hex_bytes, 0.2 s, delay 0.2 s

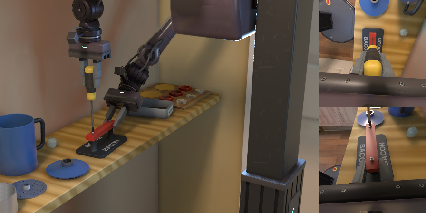R -146 597 1521, -35 56 -76, -91 0 42, 25. L -190 434 1424, 0 100 0, -89 1 46, 28. Base. Camera 1500, 0 33 94, 100 -1 0

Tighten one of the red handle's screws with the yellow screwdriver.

800800800800800800FEC8037F58018117FED5AFF9800800800
